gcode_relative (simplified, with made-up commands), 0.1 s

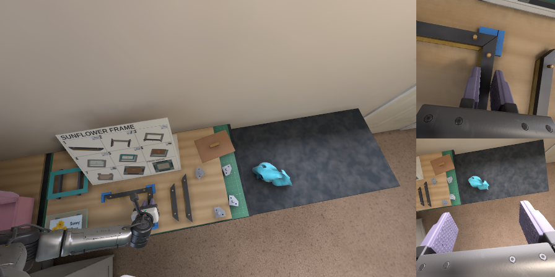R 277 -401 674, 52 12 -85, 34 -94 8, 94. L 209 272 46, 56 21 -80, 34 -94 0, 19. Base. Head 10 68. Camera 215 10 933, 36 6 -93, 17 -99 0

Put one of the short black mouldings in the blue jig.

T2 G91 G1 X0.0 Y0.0 Z0.0 A0.0 B0.0 C0.0 S31.7
